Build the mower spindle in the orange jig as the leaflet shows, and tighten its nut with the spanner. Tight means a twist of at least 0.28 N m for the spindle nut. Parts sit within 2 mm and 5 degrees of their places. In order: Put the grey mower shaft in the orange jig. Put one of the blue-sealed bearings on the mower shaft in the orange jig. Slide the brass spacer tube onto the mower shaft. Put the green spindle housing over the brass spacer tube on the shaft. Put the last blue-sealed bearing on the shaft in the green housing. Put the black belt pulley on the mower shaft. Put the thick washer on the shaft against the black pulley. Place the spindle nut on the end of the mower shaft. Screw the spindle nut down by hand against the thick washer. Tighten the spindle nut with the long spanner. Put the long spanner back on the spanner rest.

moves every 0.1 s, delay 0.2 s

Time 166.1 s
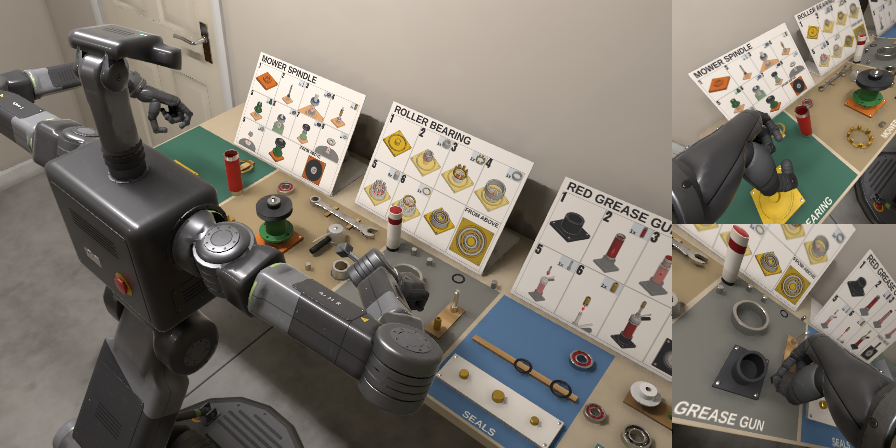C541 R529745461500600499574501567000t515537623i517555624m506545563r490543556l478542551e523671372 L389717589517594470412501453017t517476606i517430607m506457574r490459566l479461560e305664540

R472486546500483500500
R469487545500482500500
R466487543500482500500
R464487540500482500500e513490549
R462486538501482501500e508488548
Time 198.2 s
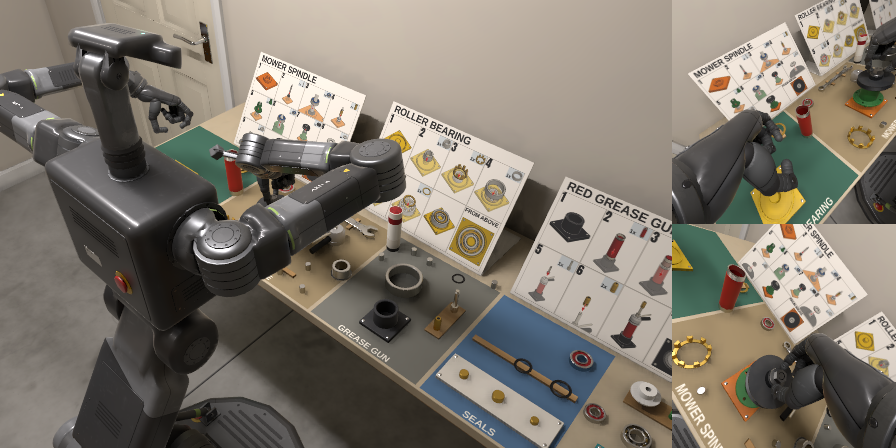C541 R458730535501600500509500600013t515527624i515567626m506543573r490540566l478540559e521664465 L389717590517594470412501453017t517476606i517430607m506457574r490459566l479461560e305664540

R502498501501471501500t500505500i501493500
R501499500500484501500t500505500i500498499
R501499500500494501500t500504500i500500499
Rt500502499i501494498
Rt500506498i501489498m500500498r500500499l501500499
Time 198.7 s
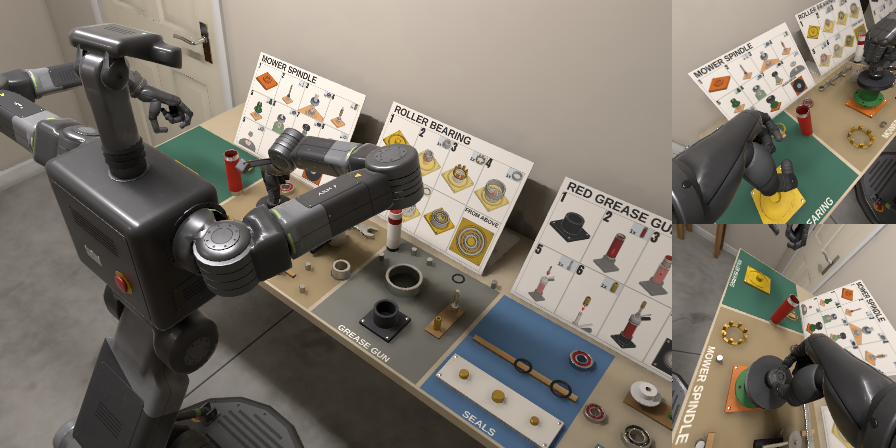C541 R458730535500600500457500590007t515532625i515563626m506544574r490540566l478540559e524661460 L389717590517594470412500453017t517476606i517430607m506457574r490459566l479461560e305664540

Rt501510497i502486497m500500497r500500497l501500497
Rt501511496i502486496m500500497
R501500498500502500500i502488496m500500497r500500497
R501500498500511500500m500500497r500500497l501500498
R501500498500523500500t501512497m500500497l501500498
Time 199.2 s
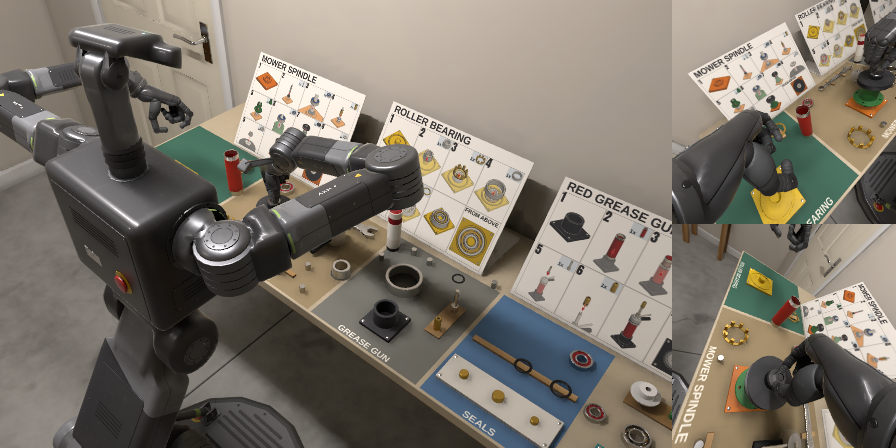C541 R458729536500600500457500590006t515532624i516561626m506544572r490540563l479540557e524661460 L389717590517594470412500453017t517476606i517430607m506457574r490459566l479461560e305664540

R500500498500537500500m500500497r500500497l500500498e493520513
R500499499500548500500m500500497r500501497l500500498
R500499499500554500500
R500500499500554499500m500500497r500501497l500501498
R500500499500554499500e464503539
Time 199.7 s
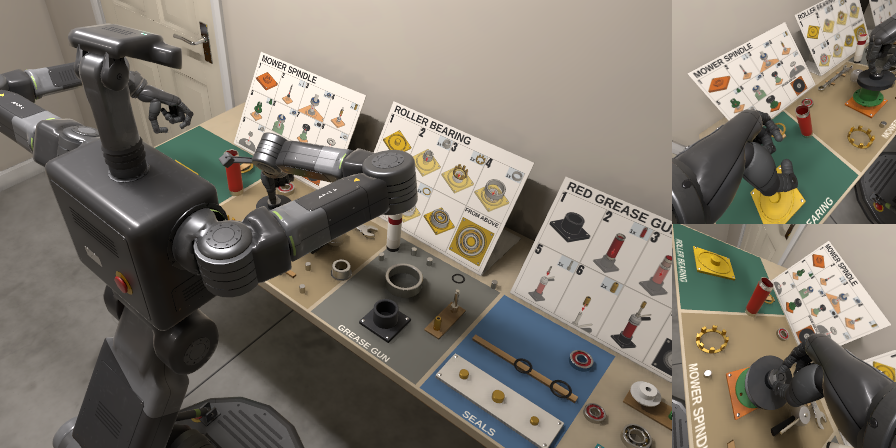C541 R458729535499600500516500599006t515532624i516561625m506544567r490540559l479540554e519668468 L389717590517594470412500453017t517476606i517430607m506457574r490459566l479461560e305664540

R500500499499555499500
R501499498499554499500m500501498r500501499l500501499
R500499498499554500500
R500500498499555500500e465505523
R500500498499555500500t502512497r500501499e463488522
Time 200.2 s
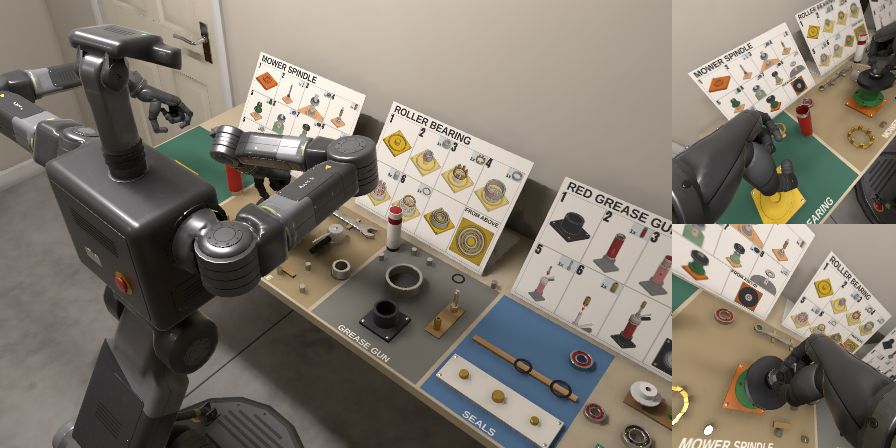C541 R459730536500600501591500541006t515532624i516561625m507545564r490541557l478541552e501673485 L389717590517594470412500453017t517476606i517430607m506457574r490459566l479461560e305664540

R500499498500553499500e468480517
R500499499500554499500e472484513
R500500499500554500500e477492510
R500499499500552500500e482496507
R501499499500543501500 Le500498500
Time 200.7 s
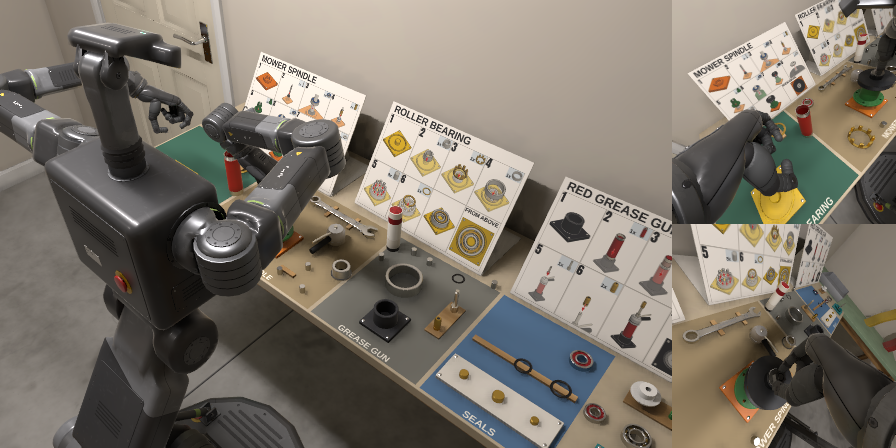C541 R458730535501600500584499446006t515532624i516561625m507545563r490542556l478542551e486666493 L389717590517594470412500453017t517476606i517430607m506457574r490459566l479461560e305664540

R501500499500531501500t501509498i501492498e496505502
R501500498500516500500t500503499i500497499
Rt500499500i500501500
Rt500499500i500501500
R500500499500497501500t500498500i500502500
